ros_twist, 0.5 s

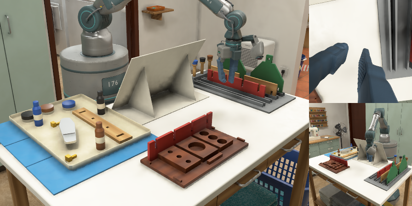R 665 228 983, 0 -1 -100, 46 89 -1, 23. Base. Camera 1470 -979 1513, -66 63 -41, 69 72 -1

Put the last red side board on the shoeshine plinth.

twist: {linear: {x: -0.104, y: 0.207, z: 0.000}, angular: {x: 0.00, y: -0.01, z: 0.60}}
gripper: {position: 0.023}
cmd_vel: {linear: {x: 0.000, y: 0.000}, angular: {z: 0.000}}
